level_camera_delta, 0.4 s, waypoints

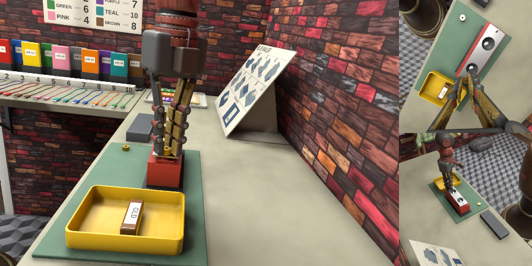R -35 187 437, -1 100 0, 82 1 57, 14. Camera 286, 4 35 94, 99 -12 0

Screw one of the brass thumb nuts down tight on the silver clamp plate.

R500500499500607500492
